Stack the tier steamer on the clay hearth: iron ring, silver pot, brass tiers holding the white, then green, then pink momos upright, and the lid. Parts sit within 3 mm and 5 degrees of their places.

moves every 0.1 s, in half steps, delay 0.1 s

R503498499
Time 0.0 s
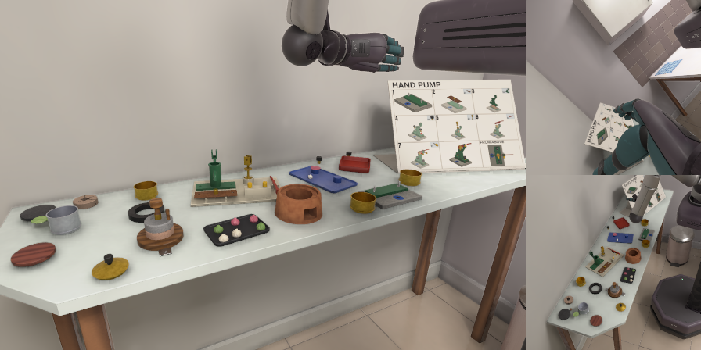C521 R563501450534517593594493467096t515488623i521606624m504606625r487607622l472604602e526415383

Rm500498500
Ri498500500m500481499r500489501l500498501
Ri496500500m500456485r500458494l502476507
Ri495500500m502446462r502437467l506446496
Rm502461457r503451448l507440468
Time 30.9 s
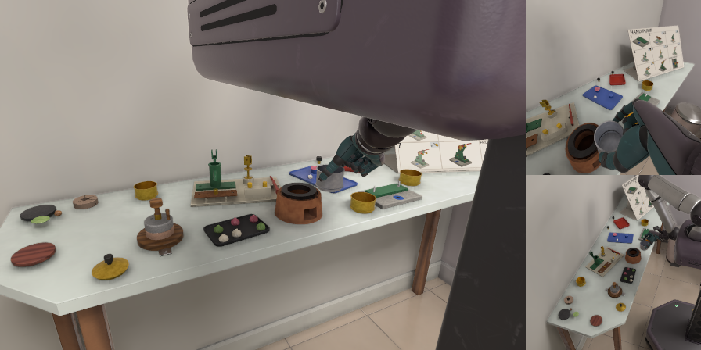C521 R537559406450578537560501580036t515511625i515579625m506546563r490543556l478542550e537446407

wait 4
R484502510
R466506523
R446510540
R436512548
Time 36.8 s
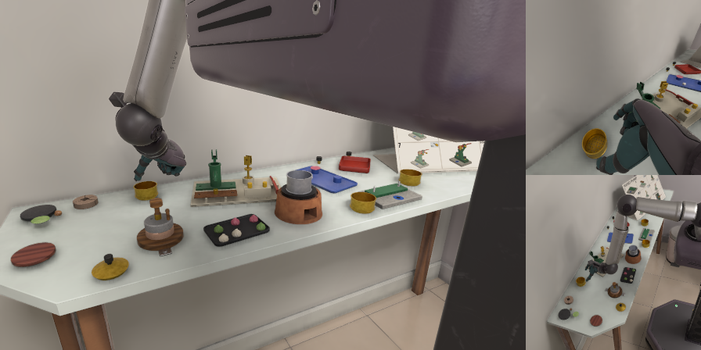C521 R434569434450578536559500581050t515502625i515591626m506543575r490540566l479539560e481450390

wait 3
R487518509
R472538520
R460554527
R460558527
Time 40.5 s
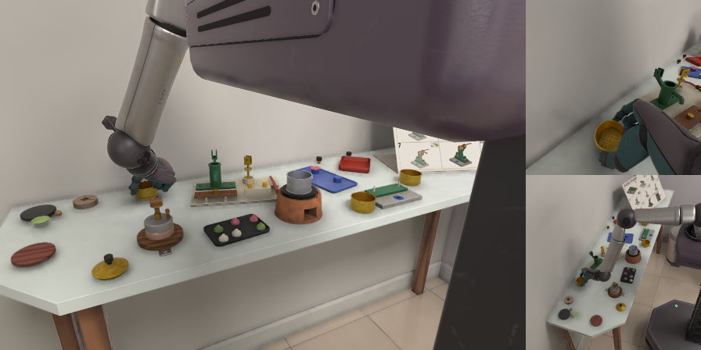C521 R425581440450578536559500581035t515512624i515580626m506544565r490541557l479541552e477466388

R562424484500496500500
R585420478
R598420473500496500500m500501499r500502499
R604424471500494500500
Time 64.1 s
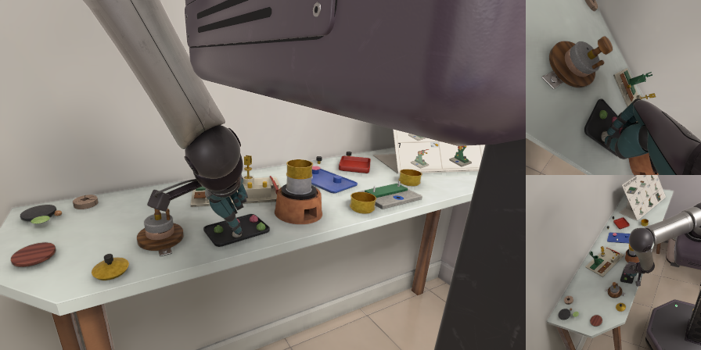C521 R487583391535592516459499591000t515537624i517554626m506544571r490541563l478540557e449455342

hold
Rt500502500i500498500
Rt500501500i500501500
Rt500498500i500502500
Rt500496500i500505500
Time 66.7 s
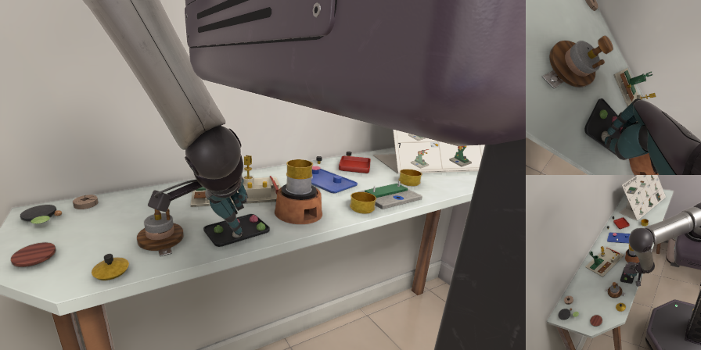C521 R487583391535592516459500591000t515536624i517555626m507544571r490541563l478539557e449455342

R509472504
R517444511
R535414524
R552400535l501501499
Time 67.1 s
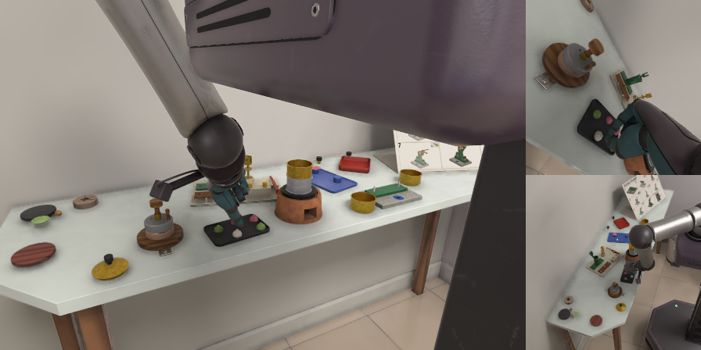C521 R488578392535592516459499591000t515539624i517552625m507544571r490541563l478539557e449452343

R563396545t500502501i500498501m500500504r500500503l500500502
R548424533
Rt500503500
Rt500503499i500497499m499500500
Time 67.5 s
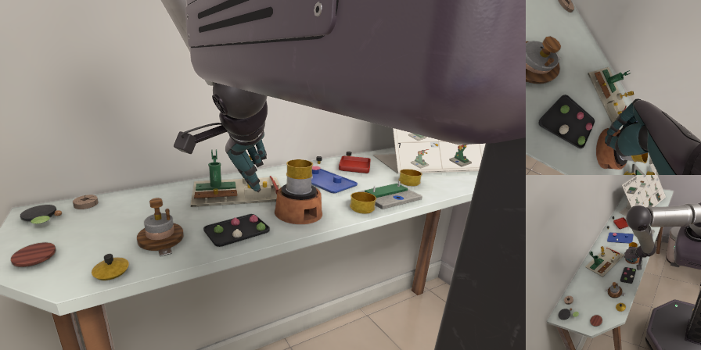C521 R497562398535592516459500591000t515539625i517552626m507544574r490540565l478539559e455436352

Rt500504499i500496499m500500498r500500499l501500499
Rt500503499m500500497r500500498l501500498
R493514492t500501499i500499499m500500498l501500499
R480534481500502500500t500496500i499505500m500500501r500500501
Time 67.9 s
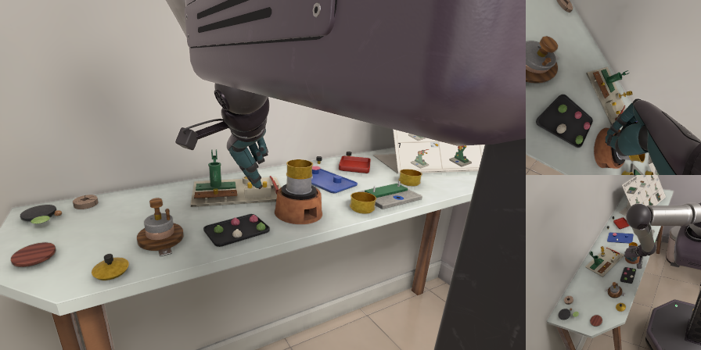C521 R497562398535592516459500591000t515540625i517552626m506544572r490540564l479539558e456435352

R470552471t500491500i498514501m500500502l500500502
R463558466500502500500t500491500i499511500r500500502
R469552469500502500500m500500501
R476540477t500497500
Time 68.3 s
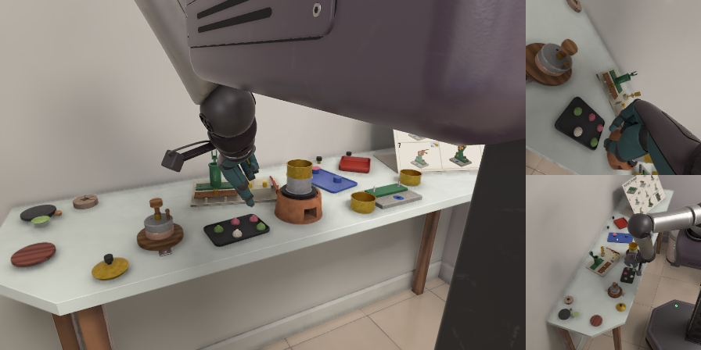C521 R492570394536592516460500592007t515531624i515563626m506544574r490540566l479539559e452442348

R486526484
hold
hold
hold
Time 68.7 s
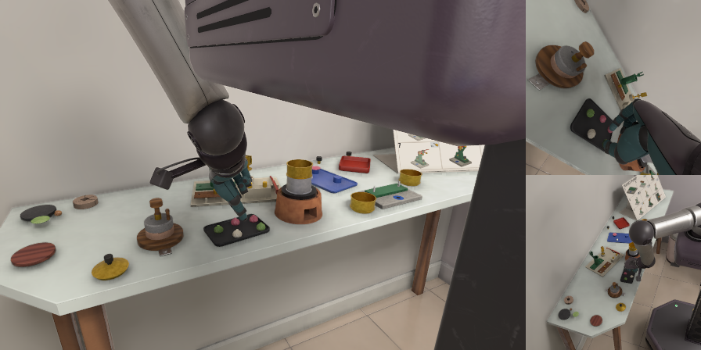C521 R489575391536592516460500592009t515530624i516563625m506544574r490540566l479539560e450447343

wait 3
R497518496
R492538494
R490548493
R494540495
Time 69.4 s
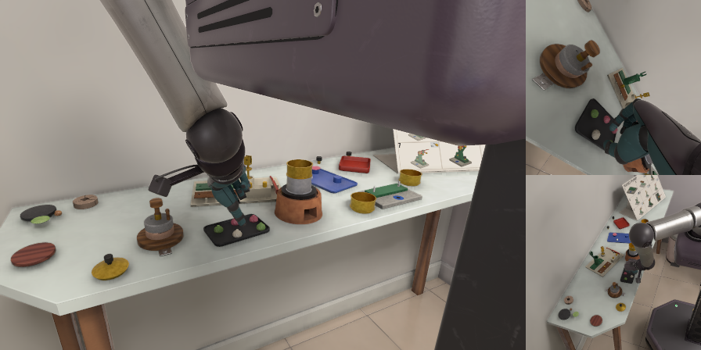C521 R488579391536592516460500592009t515530624i516563625m506544574r490540566l479539560e450449343

R499524497
hold
R503504499
hold
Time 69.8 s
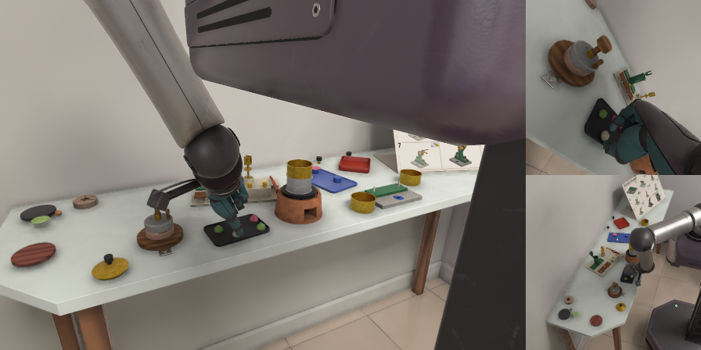C521 R487583390536592516460500592009t515530624i516563625m506544574r490540566l479539560e449455342

hold
hold
Rt500506500i500496500
hold
Rt500505500i500496500
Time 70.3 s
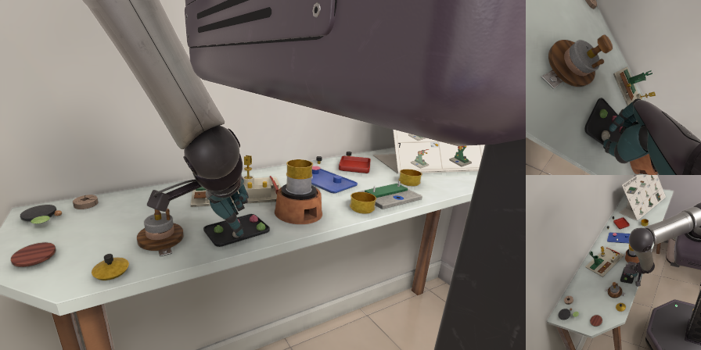C521 R487583390536592516460500592005t515533624i516562625m506544574r490540566l479539560e449455342

Rt500505500i500495500
Rt500504500
Rt500505500i501495500
Rt500502499i500498499
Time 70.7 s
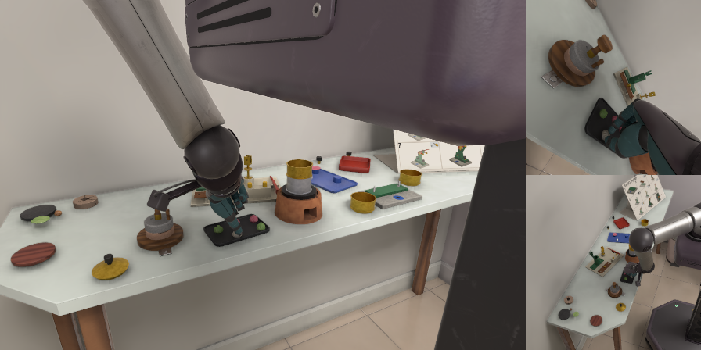C521 R487583390536592516460500592000t515538625i516557626m506544574r490540566l479539560e449455342

Rt500502499i500497499m500500498r500500498l500500499
Rt500504499i500496499l500500498
Ri501496499m500500497r500500497
Rl501501498
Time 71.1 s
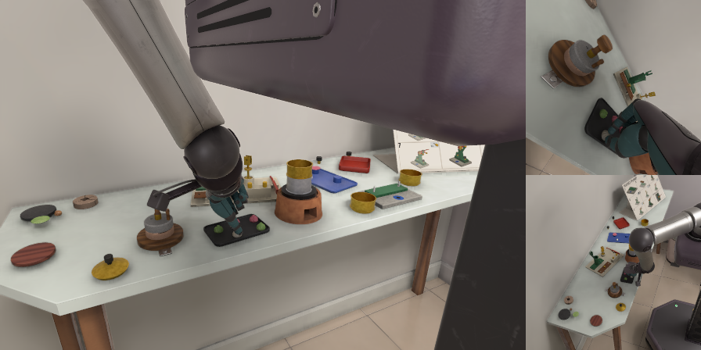C521 R487583390536592516460500592000t515538625i516556626m506544572r490540564l478539558e449455342

Rt501504499
hold
hold
R507472504
R515442510
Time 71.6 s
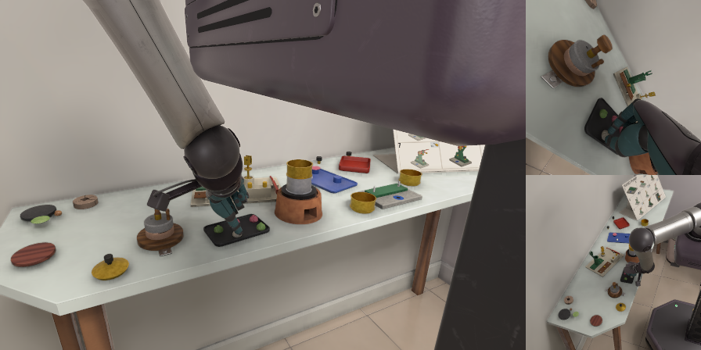C521 R487583390536592516460500592000t515539625i516556626m506544571r490540563l479540557e449455342

R533414523
R551400537500498500500i500498500m500500499
R563396545
R548424533
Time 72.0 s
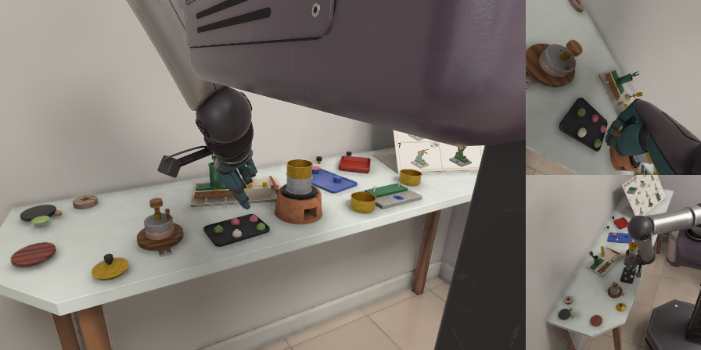C521 R493568395536592516460500592000t515541624i517554625m506544570r490540563l479540557e452443347

Rt500502499i500498499
hold
hold
R493512492502508501500
